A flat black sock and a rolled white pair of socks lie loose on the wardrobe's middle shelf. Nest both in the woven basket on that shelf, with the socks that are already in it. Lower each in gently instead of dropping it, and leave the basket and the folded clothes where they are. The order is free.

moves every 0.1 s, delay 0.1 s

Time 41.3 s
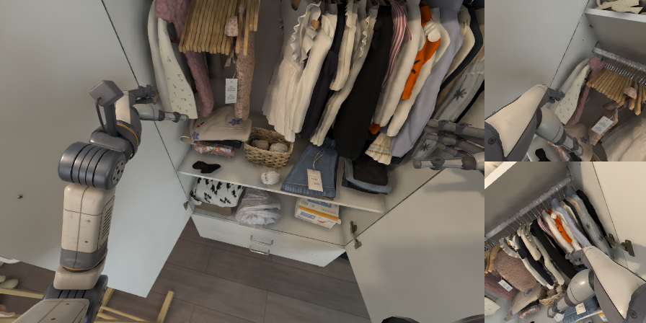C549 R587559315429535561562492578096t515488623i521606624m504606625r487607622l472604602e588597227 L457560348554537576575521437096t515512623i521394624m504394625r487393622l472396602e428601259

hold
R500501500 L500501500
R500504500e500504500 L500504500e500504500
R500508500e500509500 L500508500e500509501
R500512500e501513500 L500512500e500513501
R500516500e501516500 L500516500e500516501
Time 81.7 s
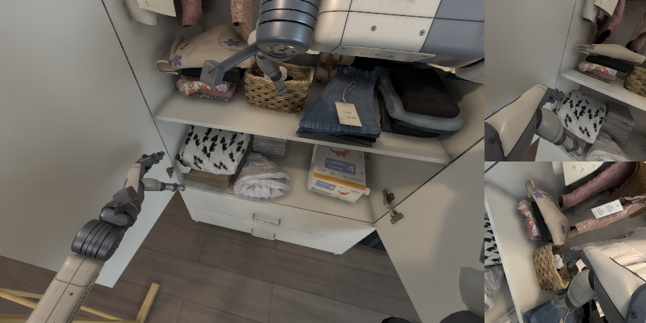C549 R517545353534584542466470589070t515504624i524589626m507589625r490540566l478539560e575515295 L451602332556553564560526425096t515512623i521394624m504394625r487393622l472396602e418601220

hold
hold
hold
hold
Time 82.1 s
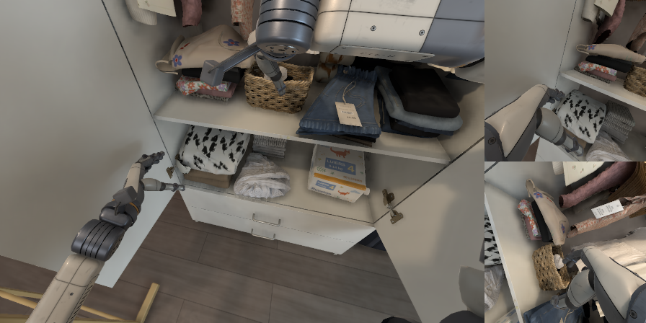C549 R517545353534584542466470589070t515504624i524589626m507589625r490540566l478539560e575515295 L451602332556553564560526425096t515512623i521394624m504394625r487393622l472396602e418601220

hold
hold
hold
hold
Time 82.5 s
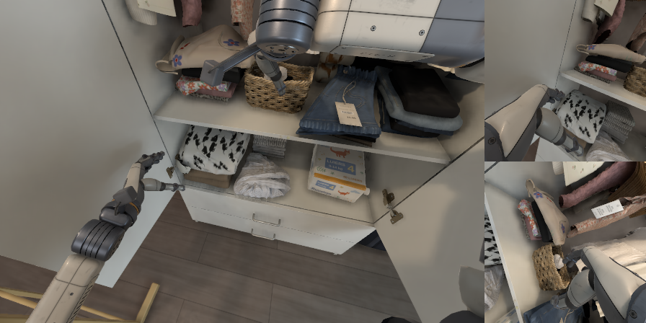C549 R517545353534584542466470589070t515504624i524589626m507589625r490540566l478539560e575515295 L451602332556553564560526425096t515512623i521394624m504394625r487393622l472396602e418601220

done
